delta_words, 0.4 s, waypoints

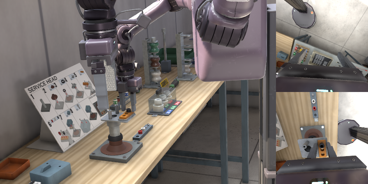R -83 585 1669, 0 100 0, 92 0 -39, 32. L -85 283 906, 0 100 0, -9 0 -100, 110. Base. Camera 1590, -2 30 95, 100 8 0

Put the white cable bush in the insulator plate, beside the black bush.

R right 5 up 35 away 20 ccw 3 L right 0 B500500500
